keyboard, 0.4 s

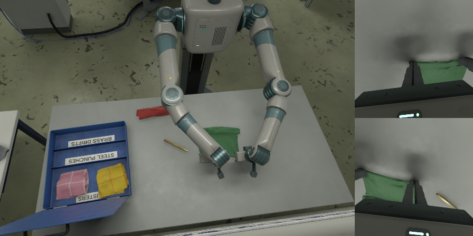R 205 1145 346, -3 96 29, -99 1 -11, 7. L 378 1143 354, -4 96 29, -99 0 -12, 2. Base. Camera 2045, 3 89 45, 100 -4 0

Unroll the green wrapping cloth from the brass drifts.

R> r4 s2 z16 L> x2
